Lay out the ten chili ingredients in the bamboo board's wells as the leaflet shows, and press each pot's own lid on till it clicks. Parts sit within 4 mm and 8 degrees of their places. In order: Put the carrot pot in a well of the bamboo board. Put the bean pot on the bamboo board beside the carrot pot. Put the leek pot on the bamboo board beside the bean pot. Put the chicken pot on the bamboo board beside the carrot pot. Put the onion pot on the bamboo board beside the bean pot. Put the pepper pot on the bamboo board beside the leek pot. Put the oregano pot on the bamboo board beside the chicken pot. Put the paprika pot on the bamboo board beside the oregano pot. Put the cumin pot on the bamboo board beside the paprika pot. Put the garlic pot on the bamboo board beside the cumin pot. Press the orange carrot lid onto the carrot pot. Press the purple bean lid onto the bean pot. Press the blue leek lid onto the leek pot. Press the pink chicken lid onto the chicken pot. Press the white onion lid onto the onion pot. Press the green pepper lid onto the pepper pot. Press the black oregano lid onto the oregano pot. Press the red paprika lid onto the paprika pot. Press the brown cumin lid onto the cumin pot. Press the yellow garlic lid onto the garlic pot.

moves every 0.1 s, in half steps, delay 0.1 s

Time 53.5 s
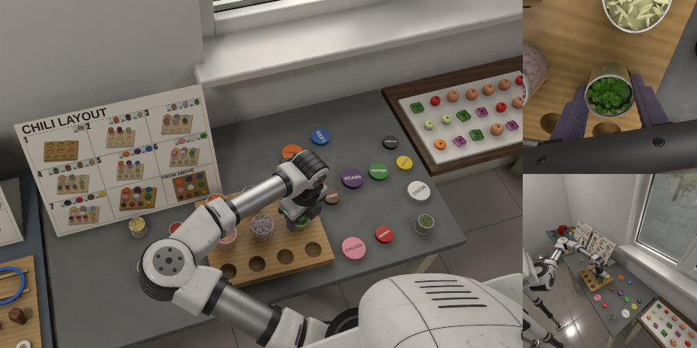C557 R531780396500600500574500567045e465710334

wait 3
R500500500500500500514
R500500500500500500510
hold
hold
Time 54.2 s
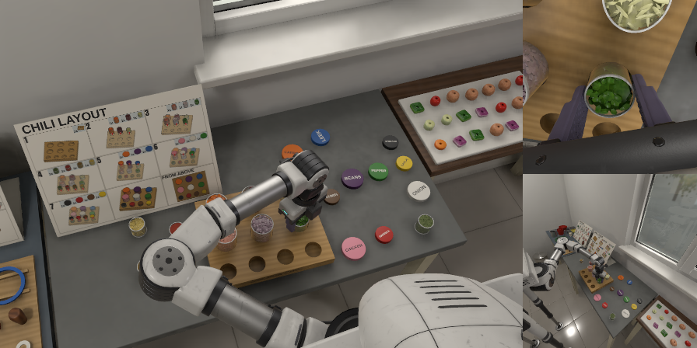C557 R531780396500600501574500567054e465710334

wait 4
R500484500
R500464500
R500440500
R506430501500500500493
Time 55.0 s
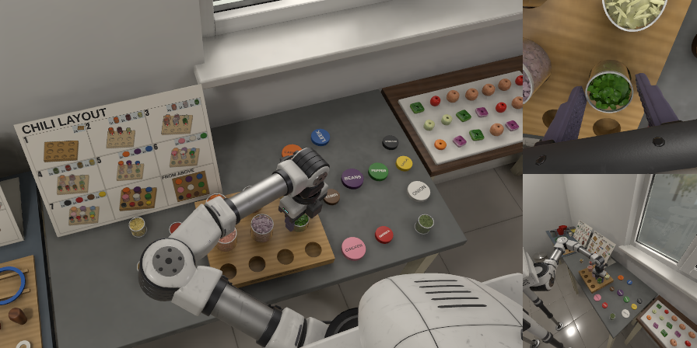C557 R531777396500600501574500567055e465708334

R534446501
R566470502
R592492502
R605500503
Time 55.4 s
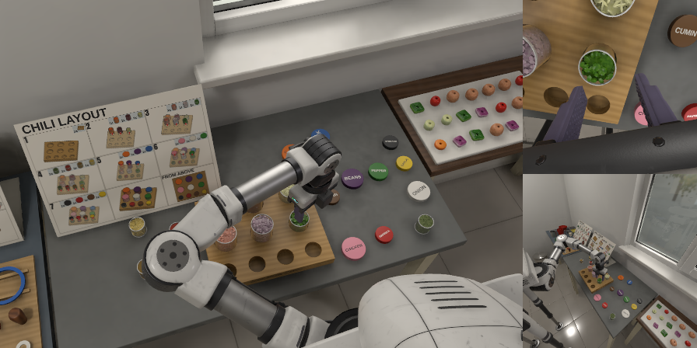C557 R537766396500600501574500567048e469702337

R610506503
R611508504
R610512503
R610514503500500500500
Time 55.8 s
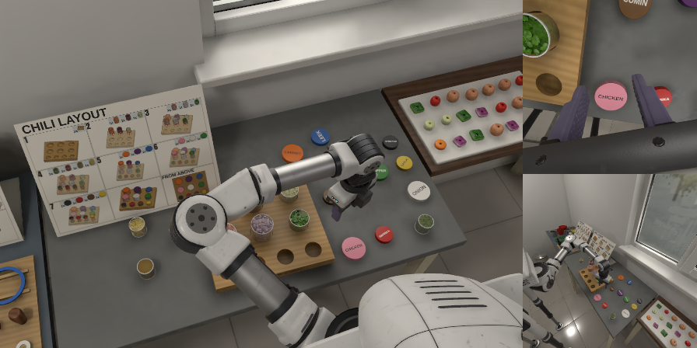C557 R559767397500600500574500567048e480700354

R610514503
R610516503
R610518503
R608520502
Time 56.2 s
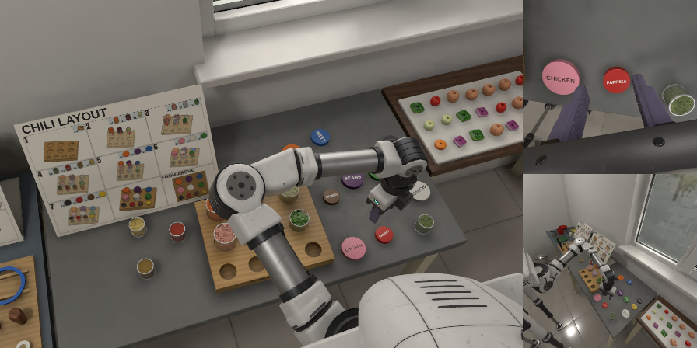C557 R582770397499600500574500567048e497700370

R605524503
R599526503
R575526502
R548524501
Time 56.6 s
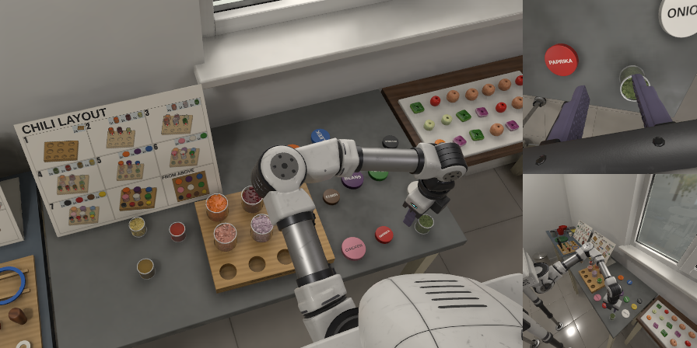C557 R603775398499600500574500567048e516702381

R521514502
hold
R500500500
hold
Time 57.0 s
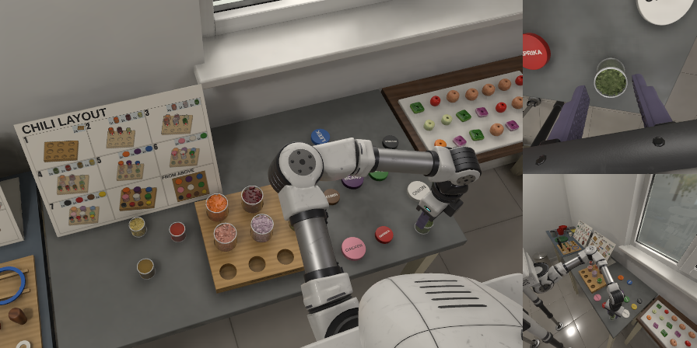C557 R610778398500600500574500567048e522704383

hold
hold
R500510500
R502522501
R502528501
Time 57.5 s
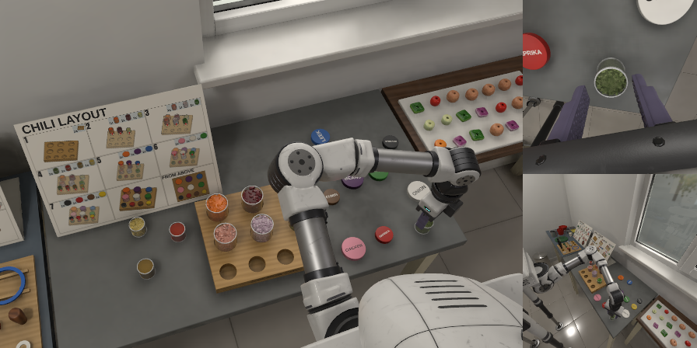C557 R610778398500600500574500567048e522705383

R502526501
R500520500
R500512500
R500506500
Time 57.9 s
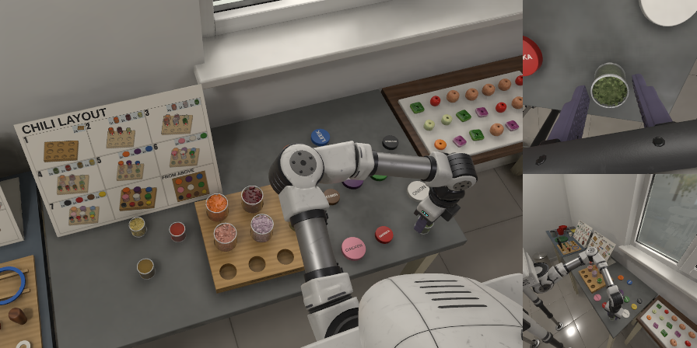C557 R610784398500600500574500567048e523707384

hold
hold
R500500500500500500481
hold
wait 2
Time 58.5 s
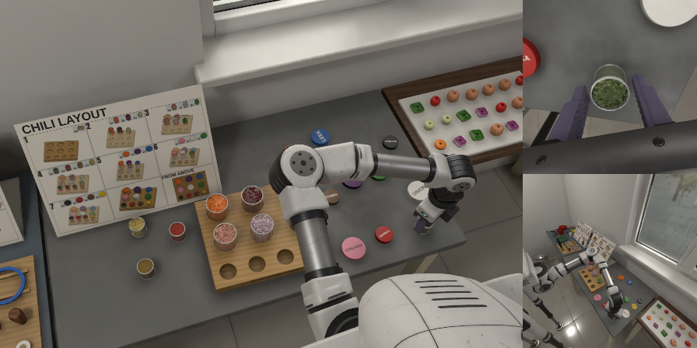C557 R610784398500600500574500567048e523708384

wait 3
R500500500500500500491
hold
hold
R488486497
R471472492
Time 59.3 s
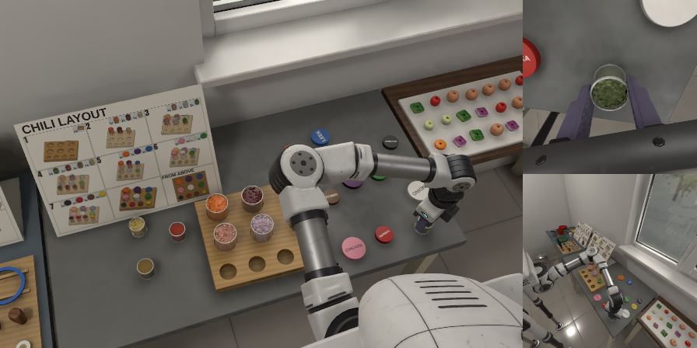C557 R610784398500600500574500567036e523708384

R440464483
R411466473
R393472470
R390478468
